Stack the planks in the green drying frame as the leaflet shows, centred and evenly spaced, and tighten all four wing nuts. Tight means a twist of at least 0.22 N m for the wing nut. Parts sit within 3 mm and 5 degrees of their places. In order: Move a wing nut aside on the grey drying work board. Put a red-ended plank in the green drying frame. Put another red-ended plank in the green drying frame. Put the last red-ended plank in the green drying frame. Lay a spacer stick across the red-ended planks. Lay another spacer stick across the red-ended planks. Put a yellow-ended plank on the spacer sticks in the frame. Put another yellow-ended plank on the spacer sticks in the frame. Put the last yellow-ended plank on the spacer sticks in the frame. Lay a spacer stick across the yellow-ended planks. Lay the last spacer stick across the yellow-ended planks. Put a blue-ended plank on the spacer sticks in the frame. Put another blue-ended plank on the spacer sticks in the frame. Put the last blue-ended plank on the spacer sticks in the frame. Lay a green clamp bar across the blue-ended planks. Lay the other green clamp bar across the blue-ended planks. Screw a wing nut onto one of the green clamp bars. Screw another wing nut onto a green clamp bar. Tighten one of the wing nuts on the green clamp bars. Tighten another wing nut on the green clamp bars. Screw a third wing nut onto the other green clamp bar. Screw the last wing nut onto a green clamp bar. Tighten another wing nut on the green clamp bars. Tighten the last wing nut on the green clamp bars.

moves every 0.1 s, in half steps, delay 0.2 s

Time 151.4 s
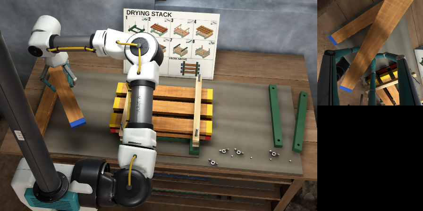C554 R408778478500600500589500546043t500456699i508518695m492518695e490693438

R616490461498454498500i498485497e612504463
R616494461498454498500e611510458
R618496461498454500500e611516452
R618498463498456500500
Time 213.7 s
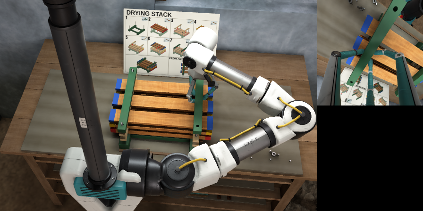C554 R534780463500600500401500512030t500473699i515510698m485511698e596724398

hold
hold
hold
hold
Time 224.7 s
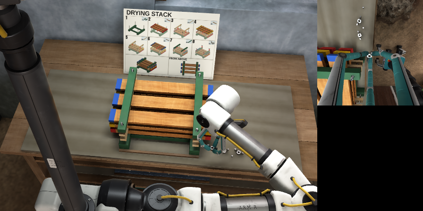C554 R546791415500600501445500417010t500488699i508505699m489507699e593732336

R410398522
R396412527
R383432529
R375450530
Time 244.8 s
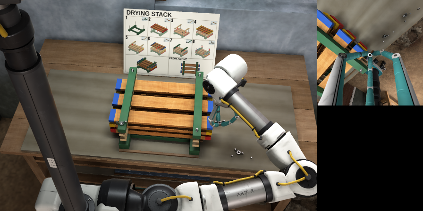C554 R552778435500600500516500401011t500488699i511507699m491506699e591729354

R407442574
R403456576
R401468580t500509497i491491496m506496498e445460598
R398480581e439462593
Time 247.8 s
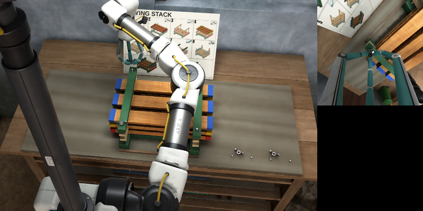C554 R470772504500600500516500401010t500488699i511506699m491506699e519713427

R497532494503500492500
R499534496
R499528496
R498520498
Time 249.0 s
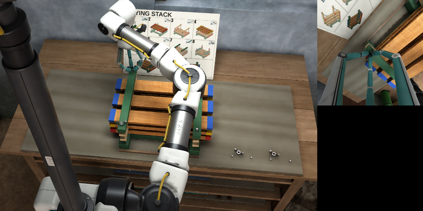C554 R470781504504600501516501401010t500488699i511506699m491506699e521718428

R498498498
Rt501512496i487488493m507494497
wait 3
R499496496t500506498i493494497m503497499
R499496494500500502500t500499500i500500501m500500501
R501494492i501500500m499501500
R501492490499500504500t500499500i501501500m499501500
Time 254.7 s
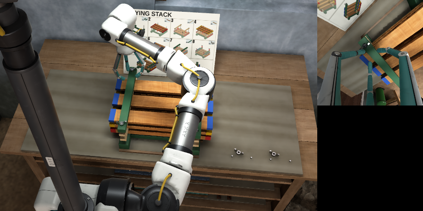C554 R467781497500600500524500403045t500475698i527516699m473515699e526718426

R544498500t500494501
R541498481500498500500t500496501
R529498464
R512498455
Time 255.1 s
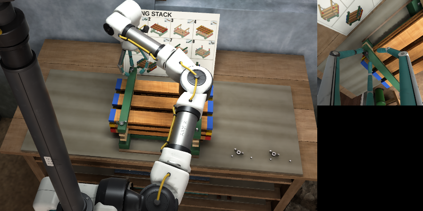C554 R473781501500600500525500403050t500468699i527516699m473515699e527718426

R492498455500498498500t500503500
R473498462t500505499
R459498476t500506499
R451498491t500507499e470498512
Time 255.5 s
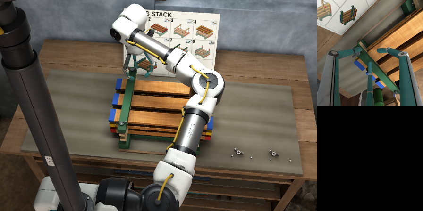C554 R477781495500600500526500403054t500463701i527516699m473515699e535718423

R452498510t500506499e457496517
R458498525500496502500t500505499e453498518
R477498539
R498498544t500497501
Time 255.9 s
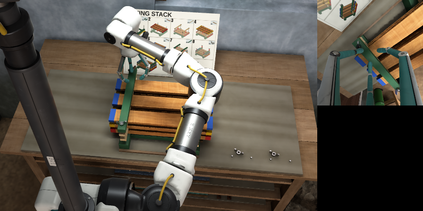C554 R471781493500600500526500403048t500471699i527516699m473515699e531718424

R519498537500498500500t500494501
R535498525t500493501
R544498506t500493501
R544498490502498500500t500494501
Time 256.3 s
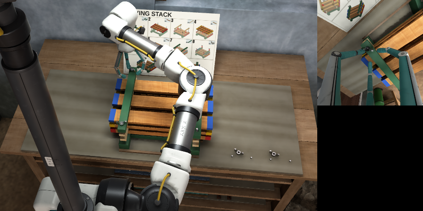C554 R469781500500600500528500404046t500474699i527516699m473515699e525718427

R530498486t500497501
R517494490
R505482495t500504500
R496472497t500506499
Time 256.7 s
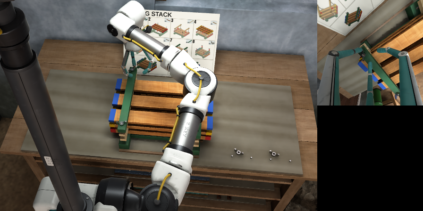C554 R476781500499600500529500404053t500463700i527516699m473515699e530719425

R481470508t500506499
R467478520t500505499
R469488520t500502499
R480494512t500499500
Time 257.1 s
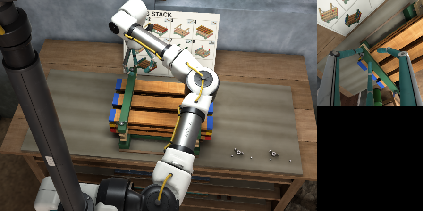C554 R476778500499600500529500404050t500468700i527516699m473515699e529717425

Rt500499500
hold
R498498498
hold
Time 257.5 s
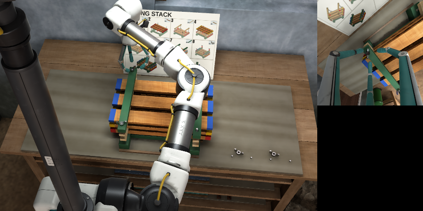C554 R472777503500600500529500404050t500469699i527516699m473515699e523717427

hold
R498494498500490498500t500505500i495497500m504498500e494492499
R498492500500480498500t500510500i491495500m508495500
R498492500500472500500t500504499i495497499m505497499
R498498502500468500500t500501500i499499500m501500500
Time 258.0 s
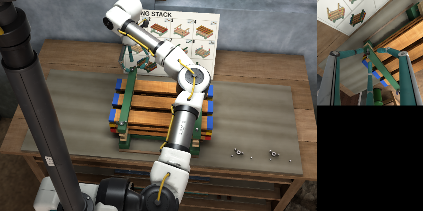C554 R472777503500600500530500405048t500470699i526515699m474515699e524716427

R500502502500474500500t500502500i498499500m502499500
R498504500500480500500t500505499i495497499m505497499
Rt500501500i499499500m501500500
Rt500500501i499499500m501500500
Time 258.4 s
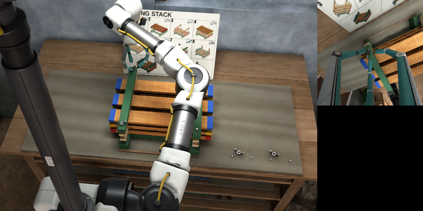C554 R473776504500600500546500411036t500476699i521512699m479512699e523716427

Rt500504500i495497499m505497499
Rt500501500i499500500m500500501
Rt500505499i494497499m505497499
Rt500498500i503502501m497501501
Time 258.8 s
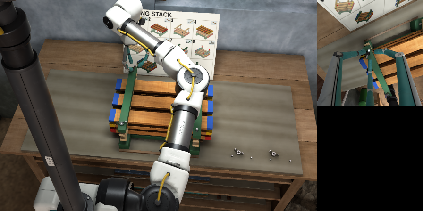C554 R473777504500600500550500414028t500479699i517510699m482510699e523716427

Rt500498501m498501501
Rt500497501
hold
hold
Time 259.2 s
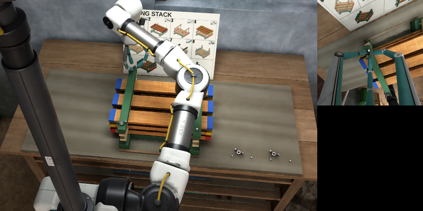C554 R473777504500600500550500414027t500480699i517510699m483510699e523716427

R498500498500506500500t500502499i499499500m502499499
R497504496500512500500t500507498i493496498m508495497
R497510496500516500500t500502500i499499500m502499500
R497514496500516500500t500503500i496497499m504498499
R499514496500516500500t500508498i489494497m511494497
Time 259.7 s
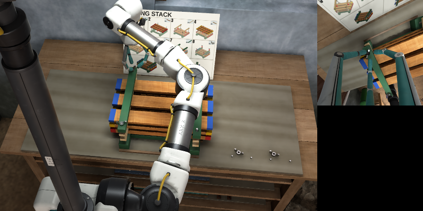C554 R472777504500600500548500412024t500481699i516509699m484509699e523717427

R499512496500518498500t500499501i501501501m498501501
R499510496500518498500t500496501
R499508496500520500500t500493502
R499504496500534500500t500497501
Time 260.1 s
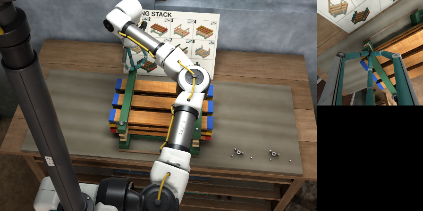C554 R472780503500600500538500408007t500487698i508505697m492504697e524718427

R497498496500552500500t500499500e498494500
R495496493500566500500t500501500
R493496493500574500500
R495498493500578500500
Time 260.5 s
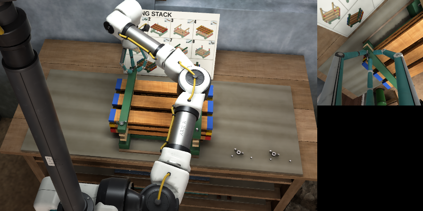C554 R472781503500600500519500402024t500480700i515509699m484509700e524718427

R495498493500580500500t500503499e498494500
R493498495500580500500t500504499m497498500
R493496495500580498500m497497500
R493496495500580498500t500504499
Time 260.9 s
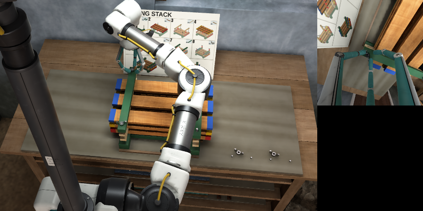C554 R471781502500600500473500404025t500479700i515509699m486511699e524717427

R493496495500578500500t500505499m496496500
R492498497500574500500e494494499
R494498497500568500500m495495500
R494496497500560500500t500506498
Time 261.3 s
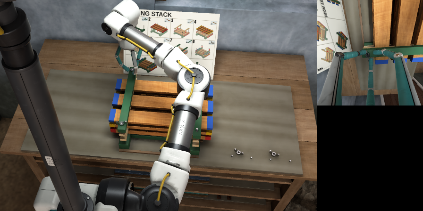C554 R471781502500600500431500427024t500480700i515509699m486511699e524716427

R494496497500552500500m495494500
R494496497500544500500m494494501
R494496497500538500500
R494496497500532500500t500506498m494493500
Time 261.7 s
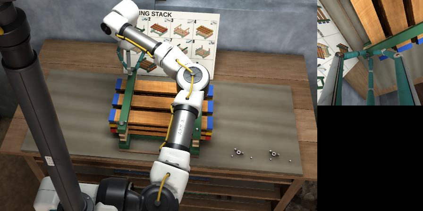C554 R470781502500600500409500458024t500480700i515509699m486511699e523715427

R496496497500528500500t500507498m494492500
R496498497500522500500m493492500
R496496497500516500500
R496496497500512500500t500508498m493491500
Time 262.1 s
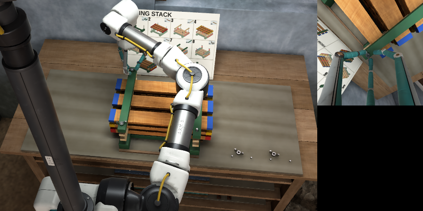C554 R469781502500600500403500477024t500480700i515509699m486511699e523715427

R496496497500510500500m492491500
R496496497500510500500
R498496498500510500500t500509498e494494501
R498496498500510500500m492491501
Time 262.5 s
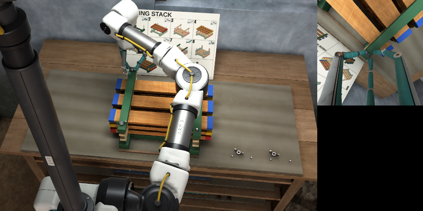C554 R469781502500600500401500485024t500480700i515509699m485511699e523715427

R498496498500510500500t500509498m492490501
R496496497500508498500t500509498
R496498497500510498500m492490500
R498498498500510500500t500510498
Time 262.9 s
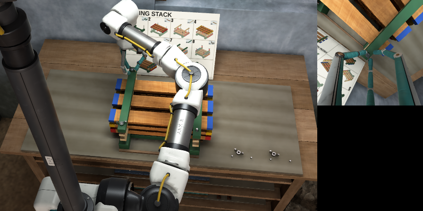C554 R469781502500600500400500490024t500480700i515509699m485511700e522714427

R498498498500512500500t500510497m491490499
R498498498500516500500
R496498499500522500500t500510497m491489500
R496496499500526500500
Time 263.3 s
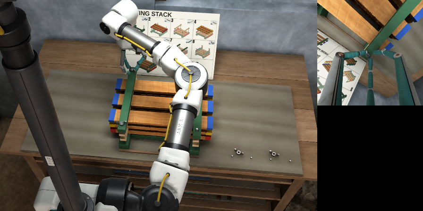C554 R469781502500600500400500496024t500481700i515509699m485510700e522714427

R496496499500526500500
R496496499500526500500m491488500
R496498499500526500500t500510497
R496498499500528500500
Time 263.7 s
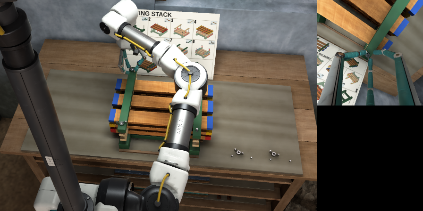C554 R469781502500600500400500509024t500481700i515509699m484510700e522714427

R496498499500526500500
R498496500500522500500
R498496500500516500500
R498496498500512500500t500511496m491488499
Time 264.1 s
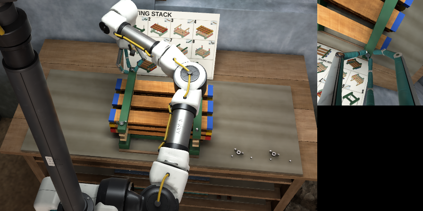C554 R468781503500600500403500524024t500481700i515509699m485510700e521714427

R498498498500510500500m491487499
R498496498500510500500t500512496
R498496498500510500500m490487500
R498496498500512498500
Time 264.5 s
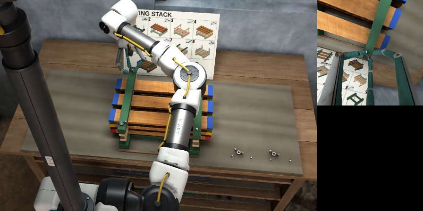C554 R468781503500600499405500531024t500481699i515509699m485510699e521714427

R498496498502512498500e496492499
R498496500502512500500
R498496500500510500500t500512497m490486500
R498496500500510500500
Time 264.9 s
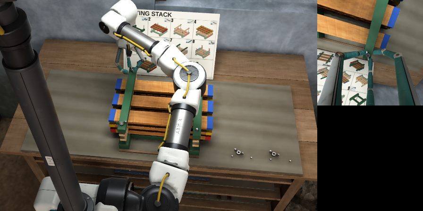C554 R468781503500600500407500536024t500481699i515509699m484510699e521713427

R498496498500512500500
R498496498500516500500
R498496500500522500500t500513496m489486499
R498498500500526500500
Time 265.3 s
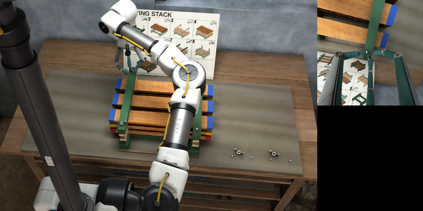C554 R468781503500600500409500541024t500481700i515509699m485510700e521712427

R498498500500528500500
R498496500500528500500t500513496m489485499
R498496500500528500500
R498496500500528500500
